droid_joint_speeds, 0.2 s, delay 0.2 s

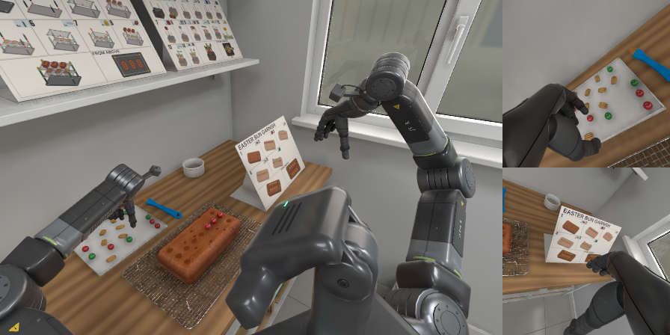R joints 131 51 -63 95 -90 115 -136, 422 -277 389, 0 0 -100, 100 0 0, 96, tips 15 -12 123, 21 106 124, 4 106 125, -13 107 122, -28 104 102. L joints 115 43 -98 83 67 -86 75, 624 303 139, 0 0 -100, -81 -58 0, 27, tips 15 -18 124, 15 -76 125, 6 -43 74, -10 -40 66, -22 -39 59. Torso joints 210. Base. Camera -51 145 679, 79 -32 -52, -37 -93 0

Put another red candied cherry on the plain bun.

[0.01, 0.00, 0.00, 0.00, 0.00, 0.01, 0.00, 0.00, 0.000, 0.000, 0.000, 0.000, 0.000, 0.000, 0.000, 0.000, 0.000, 0.000, 0.000, 0.000, 0.000, 0.000, 0.000, -0.18, 0.12, 0.00, -0.51, -0.01, 0.41, -0.50, 0.71, 0.000, 0.000, 0.000, 0.000, 0.000, 0.000, 0.000, 0.000, 0.000, 0.000, 0.000, 0.000, 0.000, 0.000, 0.000, -0.002, 0.000, 0.000, 0.00]
